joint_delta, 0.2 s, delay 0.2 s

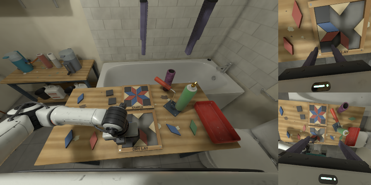R joints 136 19 -107 81 -48 98 -123, 432 -84 430, 0 0 -100, 0 -100 0, 128. L joints 56 28 -86 129 -121 99 103, 265 70 43, 0 0 -100, 9 -100 0, 59. Torso joints 379. Base. Head 0 50. Camera 147 0 564, 64 0 -77, 0 -100 0

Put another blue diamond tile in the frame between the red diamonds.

R500500500502500499501500 L511670544589543477486487 T501 E500499
